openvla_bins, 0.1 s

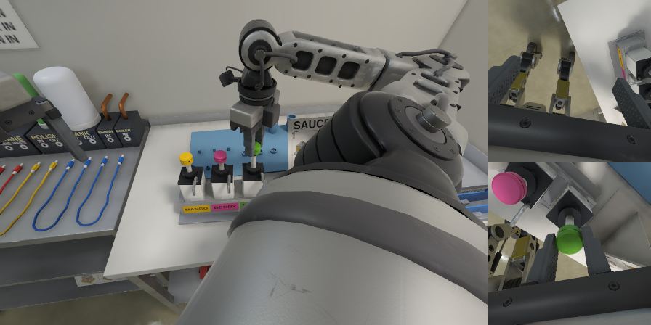R 23 -37 465, 0 70 72, 54 -60 59, 29. L -272 24 257, 0 70 72, 49 -62 61, 110. Base. Head -61 46. Camera 536, 0 -70 -72

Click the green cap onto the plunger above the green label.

128 131 130 128 128 128 1 128 128 128 128 128 128 255 128 128 128 128 128
